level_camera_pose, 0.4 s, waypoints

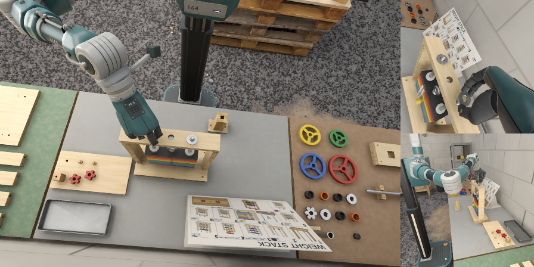R -81 558 209, 0 100 0, 58 0 -81, 23, tips 15 28 124, 23 67 125, 6 66 125, -10 43 56, -22 41 51. Base. Camera 933, 10 93 34, 99 -10 0
R480639302500600500558500419023t500500500i500500500m500500500r500500500l500500500 B500500500

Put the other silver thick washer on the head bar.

R479644302501600500559500419010t501511497i499493498m501495498l501499501
